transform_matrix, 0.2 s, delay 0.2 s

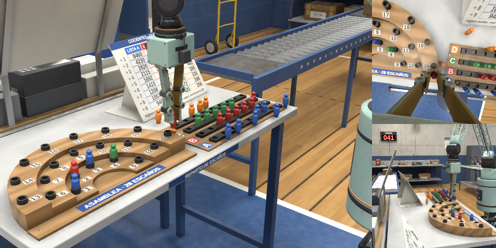R 575 388 964, 0 -2 -100, 0 -100 2, 20. Base. Camera -308 1374 1487, 59 -71 -39, -76 -64 0
matrix: 1.000 0.000 -0.002 0.575 0.000 -1.000 -0.022 0.388 -0.002 0.022 -1.000 0.964; gripper: 0.020
base: 0.000 0.000 0.000

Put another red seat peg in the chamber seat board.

matrix: 1.000 0.001 -0.001 0.579 0.001 -1.000 -0.001 0.490 -0.001 0.001 -1.000 0.952; gripper: 0.011
